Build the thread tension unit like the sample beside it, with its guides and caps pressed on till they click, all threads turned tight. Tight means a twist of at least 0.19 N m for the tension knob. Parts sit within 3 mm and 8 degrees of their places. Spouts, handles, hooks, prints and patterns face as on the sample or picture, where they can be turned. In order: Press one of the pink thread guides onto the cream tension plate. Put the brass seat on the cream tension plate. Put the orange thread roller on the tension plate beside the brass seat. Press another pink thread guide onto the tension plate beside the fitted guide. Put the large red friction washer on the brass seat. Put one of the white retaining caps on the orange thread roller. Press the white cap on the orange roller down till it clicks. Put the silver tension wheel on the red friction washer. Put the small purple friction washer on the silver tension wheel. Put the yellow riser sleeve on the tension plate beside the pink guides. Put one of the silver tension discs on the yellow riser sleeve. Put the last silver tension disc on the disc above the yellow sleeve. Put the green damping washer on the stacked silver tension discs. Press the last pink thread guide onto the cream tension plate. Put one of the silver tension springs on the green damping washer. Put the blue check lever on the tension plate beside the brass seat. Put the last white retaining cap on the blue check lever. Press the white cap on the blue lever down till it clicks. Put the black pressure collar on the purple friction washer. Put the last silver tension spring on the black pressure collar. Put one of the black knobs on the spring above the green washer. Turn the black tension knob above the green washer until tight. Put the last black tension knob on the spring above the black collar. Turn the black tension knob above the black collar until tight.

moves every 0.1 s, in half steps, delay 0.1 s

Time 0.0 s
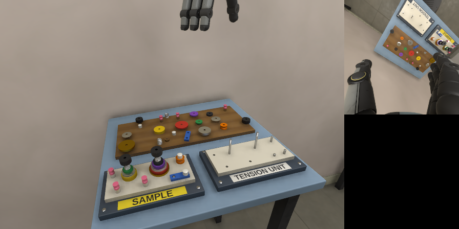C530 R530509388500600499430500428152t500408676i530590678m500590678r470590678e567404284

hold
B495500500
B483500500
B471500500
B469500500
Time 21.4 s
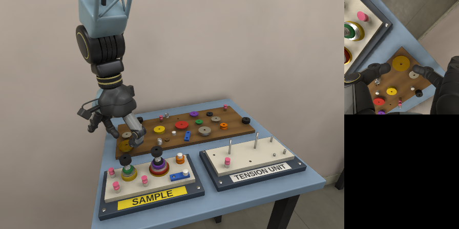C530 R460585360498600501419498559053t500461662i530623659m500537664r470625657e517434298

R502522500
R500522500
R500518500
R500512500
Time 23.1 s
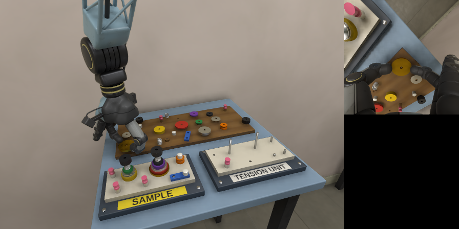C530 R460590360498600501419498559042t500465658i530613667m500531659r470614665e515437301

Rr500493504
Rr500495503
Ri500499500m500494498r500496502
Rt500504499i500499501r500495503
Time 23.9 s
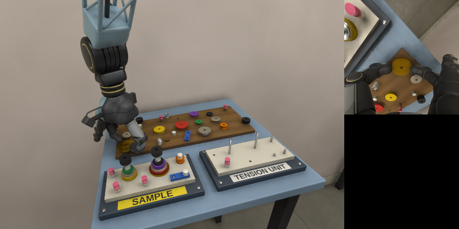C530 R460590360498600501419498559042t500466658i530610669m500531660r470601673e515437301

R500496500t500506498i500495503m500491497r500496502
Ri500493504
R502496500
R502494500i500495503
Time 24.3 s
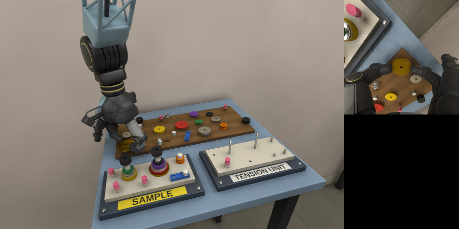C530 R460590360498600501419498559041t500466658i530605671m500531660r470596675e515437300

R502490500i500495502r500499501
R506480499
R518472498500504500500
R547464492500512500500i500496501r500499500
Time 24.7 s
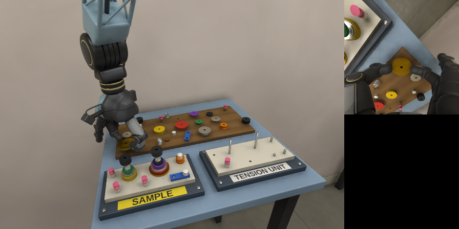C530 R461588360499600501419498559041t500466658i530598675m500531660r470595676e516435300

R577462489500518500500
R602466487500522500500
R614474486500524498500
R616480484498524498500
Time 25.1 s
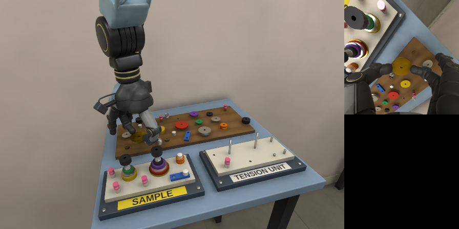C530 R475581358498600501426498568041t500466658i530594676m500531660r470594676e525427295

R614480482498524498500
R616480484500526500500
R616480484500526500500
R616480484498524498500
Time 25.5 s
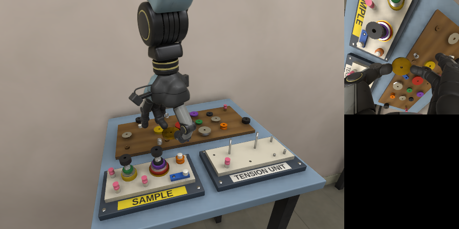C530 R499576355499600502439498580041t500466658i530594676m500531660r470594676e537418290

R614480484498524498500
R614480484498524498500
R614478482500524498500
R614480484500524498500
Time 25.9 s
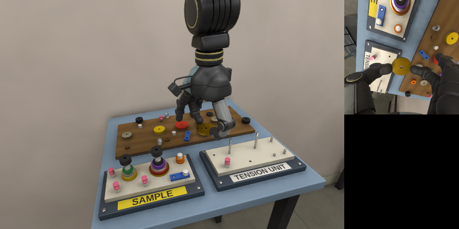C530 R523572352499600502455498589041t500466658i530594676m500531660r470594676e549411284

R612484486498524500500
R598494487498522500500
R579504489498518498500
R549512492500510498500
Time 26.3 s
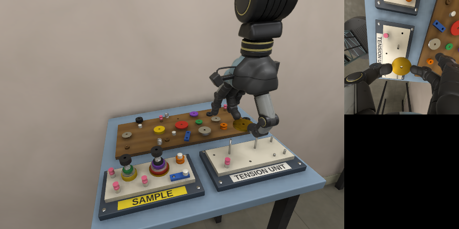C530 R545569348499600501470498596041t500466658i530594676m500531660r470594676e560407279

R526518496500504498500
R510512501500502498500
hold
hold
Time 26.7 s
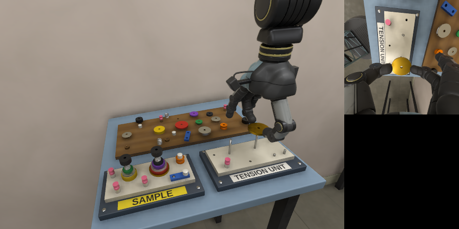C530 R552572347499600501475498597041t500466658i530594676m500531660r470594676e561407281

R500500500
hold
hold
hold
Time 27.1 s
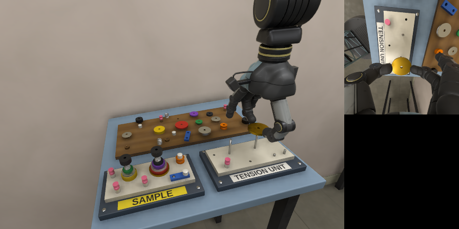C530 R552572348500600501476499597041t500466658i530594676m500531660r470594676e561407281

hold
R500500498
R498502498
R498506498
R498506500
R500506500
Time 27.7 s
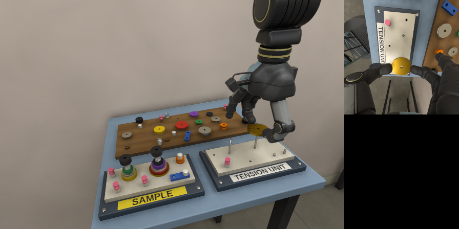C530 R552573347500600502476498597041t500466658i530594676m500531660r470594676e560408281

R500504500
R500506498
R500506500
R500504500
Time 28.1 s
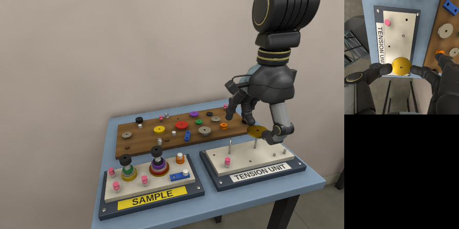C530 R552574347500600501476499597041t500466658i530594676m500531660r470594676e560408282

hold
hold
R500512500t500506499m500491496e489506509
R500528500
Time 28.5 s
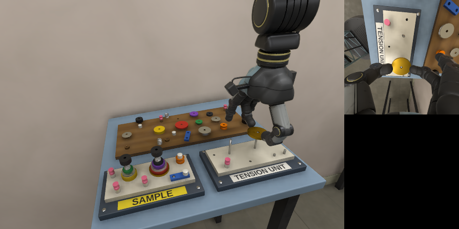C530 R552575347500600501476499597039t500467658i530594676m500529660r470594676e560408283

R500546500
R502554500
R502546500
R500530500t500504498m500493497
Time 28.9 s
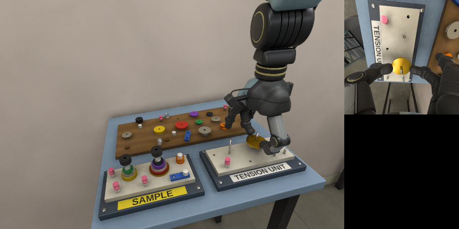C530 R552583347500600501476499597039t500467659i530594676m500529660r470594676e556412290

R500514500t500501499m500498499
R500506500t500499500m500501500
hold
Rm500501500
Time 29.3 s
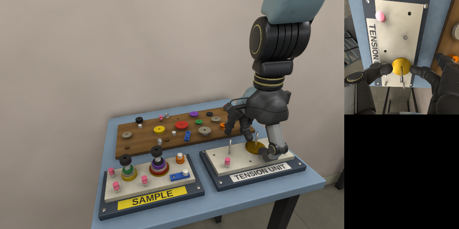C530 R552587347500600501476499597040t500467658i530594676m500529660r470594676e555414294

Rt500498500m500502500
Rt500496500i500504498m500504500r500504498
Rt500494502i500512494m500506503r500513494
R500498500t500496501i500516491m500504502r500520489
R500486500i500520488r500519488
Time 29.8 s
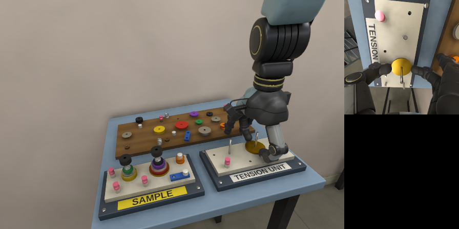C530 R552587347500600501476499597047t500464659i530598674m500533660r470599674e555414295

R500470500t500501499i500521486m500498499r500518486
R500442500t500506499m500495499
R497424506500502500500t500510499m500491499
R487426529500512500500t500511499m500490499
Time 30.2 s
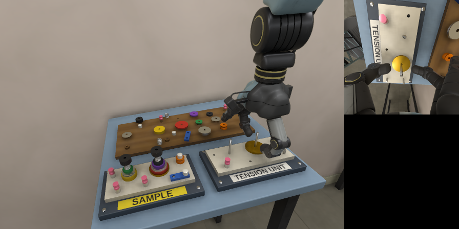C530 R552581347500600502476498597047t500463659i530623658m500533661r470622659e557411289

R479448558500526500500m500494499
R469488582500534500500t500505499m500495500
R466526591500536500500
R466548589502536500500t500497500m500499500
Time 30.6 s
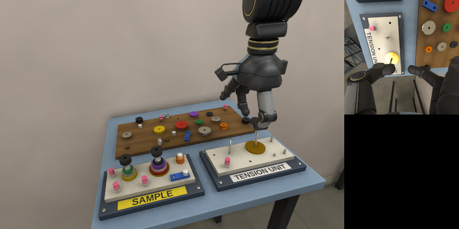C530 R548570358500600502491498600028t500473658i530624658m500525660r470624657e556410285

R468552586502536500500t500502498i500499501m500493497r500497503
R474546570502530500500t500499500i500501499m500499500r500501500
R479540556502524500500t500501500m500499500r500501500
R487530537504516500500t500501501m500503502
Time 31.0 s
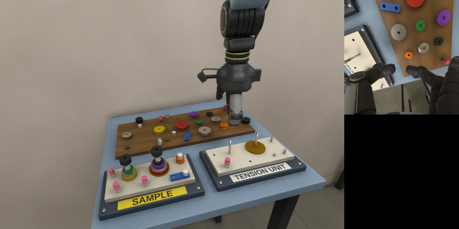C530 R541580375501600502516498599023t500474657i530623658m500520659r470624658e544421300

R492520521504508500500m500502501
R497510508i500502498
Rt500501500
Rr500502498
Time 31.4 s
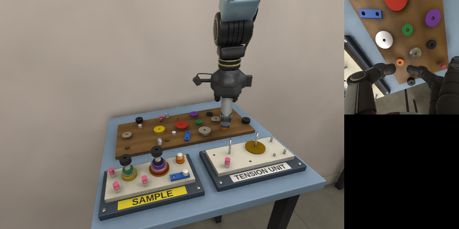C530 R539585380501600503523497597025t500474658i530623658m500522660r470623658e540425305

hold
hold
hold
R500500500500502500500r500503497
hold
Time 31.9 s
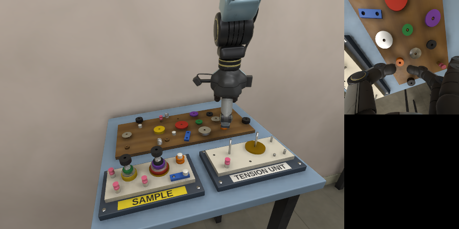C530 R540585380501600503523496597024t500475658i530623659m500522660r470623659e540425305

hold
R498502498500502500500
R496506496500504502500
R496510496500506502500
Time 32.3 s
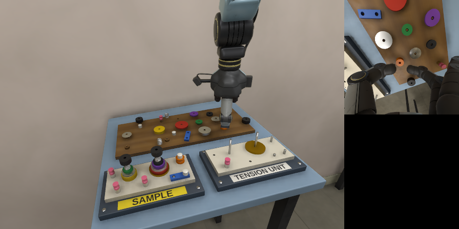C530 R539585380501600503524496597024t500475658i530623659m500522660r470622659e540425305

R498514496500508500500
R498518498
R498518500
R500514500
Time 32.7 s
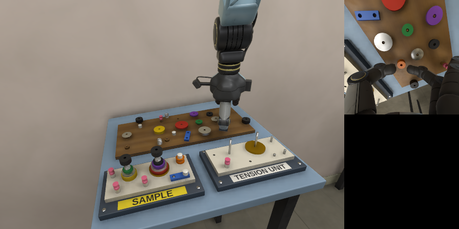C530 R539588379501600503529497596024t500475658i530623659m500522660r470622659e539427307

R500508500
R500504498
hold
Rt500502500i500502498m500498500r500502498
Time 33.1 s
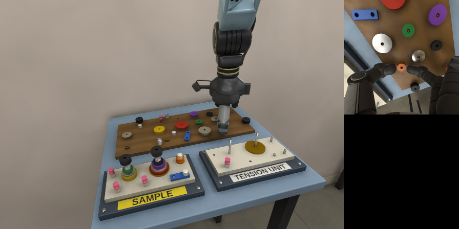C530 R539590379501600503528497596024t500475658i530623659m500522660r470622659e539428308

Rt500505500m500495500
Rm500495500
Rt500504500m500495500
Rt500503500m500495500
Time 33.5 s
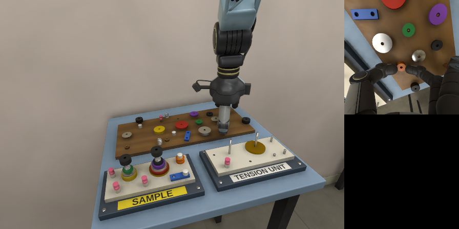C530 R539590379501600503528497596016t500479658i530622659m500518660r470621660e539428308

Rt500499499i500502498m500498498
Rt500500499i500499501m500497498r500499500
Rt500502499i500497502m500496498r500498502
Ri500496503r500497502
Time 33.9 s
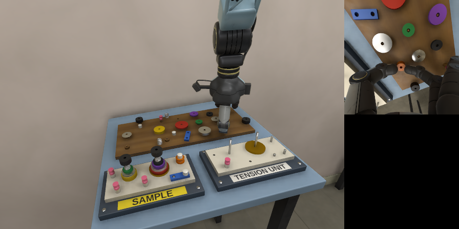C530 R539590379501600503528497596014t500479658i530621661m500517660r470619662e539428308

Rt500502499r500499501
Ri500494504
Rt500502499i500493505m500496499r500501499
R500498502i500492505r500499500
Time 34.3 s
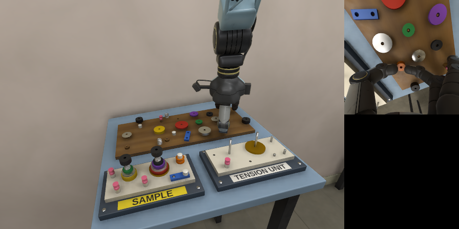C530 R539590379501600503528497596014t500479658i530615665m500517660r470616665e539428308

R500492500t500503499i500492505r500498501
R502484498500498500500i500493504m500496498r500495503
R507478493500492500500i500495503m500495498r500492505
R520472482500474500500
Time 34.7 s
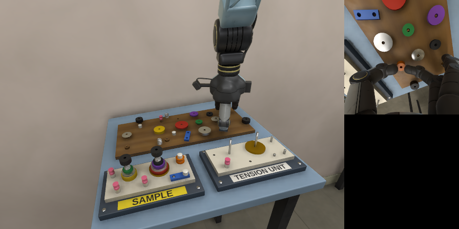C530 R539588379501600503527496596014t500479658i530606670m500516660r470612667e539427307

R535470467500456500500i500498502r500493504
R548472454500444500500
R553476446498436500500
R557482445498434500500
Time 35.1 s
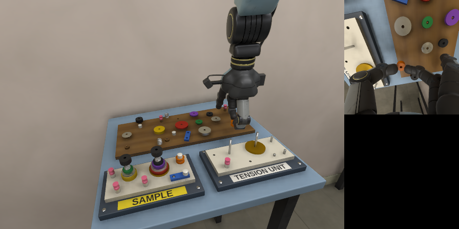C530 R547582372500600504495496600014t500479658i530604672m500516660r470604671e548420302

R559484443500434500500
R557488445500436498500
R553490448500440498500
R544494456498448500500
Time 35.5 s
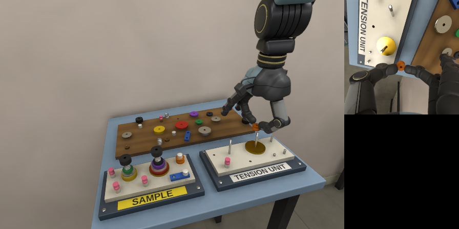C530 R558579360498600504449496586014t500479658i530603673m500516660r470604672e563413295

R535496465498458500500
R524502476498474500500
R513506485498486498500
hold
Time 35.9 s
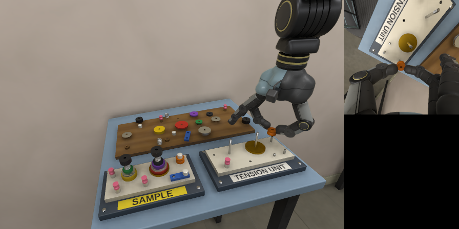C530 R565579353497600502429496570014t500479658i530603673m500516660r470604672e571410292

R502502498500498500500
hold
hold
hold
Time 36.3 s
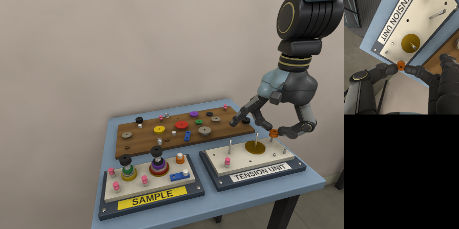C530 R566579353497600502428497569014t500479658i530603673m500516660r470604672e571410292

hold
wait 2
R498502502
R498504502
R498504502
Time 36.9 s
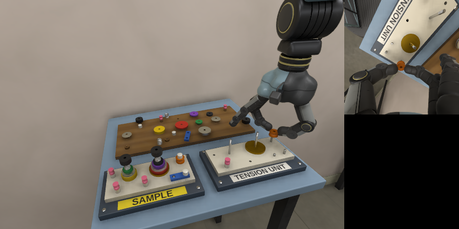C530 R565579353498600502428497569014t500479658i530603673m500516660r470604672e571411292

R498504500
R500506500
R500506500
R500506500
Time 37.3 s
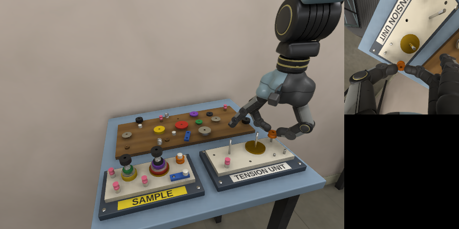C530 R565580353498600502428497569014t500479658i530603673m500516660r470604672e571411293

R500506500
hold
hold
hold
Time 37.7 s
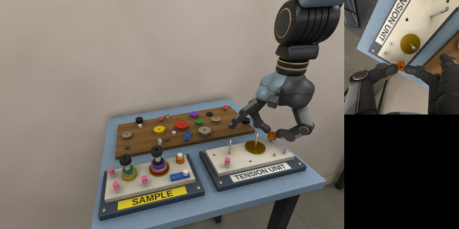C530 R565582353498600502428497569014t500479658i530603673m500516660r470604672e571412295

R500508500
R500516500
R500518500
R500514500i500501499m500497499
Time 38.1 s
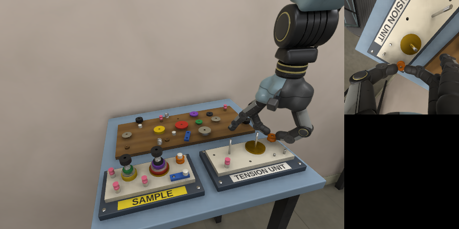C530 R565584353498600502428497569014t500479658i530603673m500516660r470604672e571412296

Rt500501500i500500499m500499500
R500506500t500499500i500500501m500501500
hold
Rt500498500i500499501m500502500
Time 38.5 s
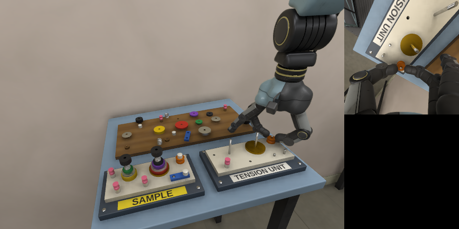C530 R565585353498600502428497569014t500479658i530605672m500517660r470604672e570413298

Rt500498500
Rt500496500i500499500m500503500
Rt500498500i500510493m500504500r500508495
R500494500t500503500i500523484m500499500r500513491
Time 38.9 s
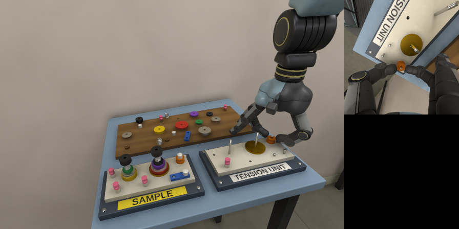C530 R565585353498600502428497569020t500476658i530598676m500519661r470604672e570413298

R500482500i500521486r500514490
R490468505500498500500r500511492
R460464519500490500500r500507495
R431468536500482500500i500506494r500505496
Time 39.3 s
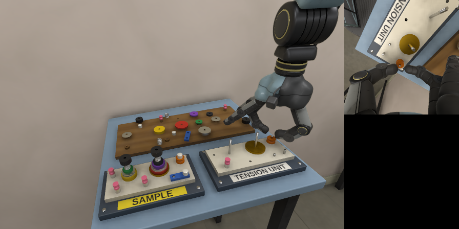C530 R564581354497600502427497568015t500479658i530618663m500518661r470619661e571412295

R409484548500478500500i500506495r500504497
R401496553500476500500
R397502555502474500500
R397502555502474502500e455526534
